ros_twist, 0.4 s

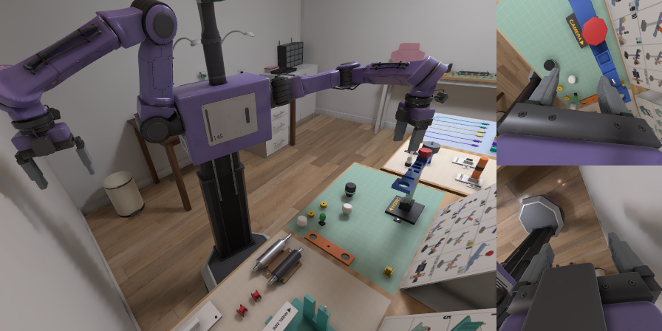R 204 -487 397, 0 0 -100, 0 -100 0, 94. L 481 447 296, 1 -1 -100, 91 -41 1, 64. Base. Camera 850 -295 682, -77 36 -53, 48 87 -10

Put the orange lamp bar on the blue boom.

right_twist: {linear: {x: 0.000, y: 0.000, z: 0.000}, angular: {x: 0.00, y: 0.00, z: 0.00}}
right_gripper: {position: 0.094}
left_twist: {linear: {x: 0.007, y: -0.202, z: -0.121}, angular: {x: 0.01, y: 0.00, z: -0.57}}
left_gripper: {position: 0.064}
cmd_vel: {linear: {x: 0.000, y: 0.000}, angular: {z: 0.000}}
